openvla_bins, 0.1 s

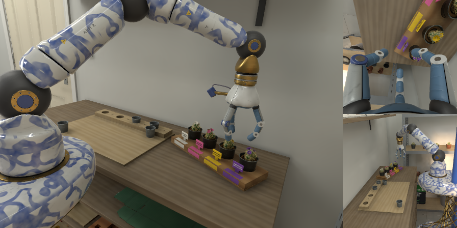R 196 58 656, -5 95 32, 80 -15 58, 59, tips 0 -38 147, 32 19 147, -32 19 147. Base. Camera 435, 5 -94 -33

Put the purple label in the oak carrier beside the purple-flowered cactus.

121 126 122 128 128 127 108 128 128 128 128 128 128 128 128 128 128 128 128
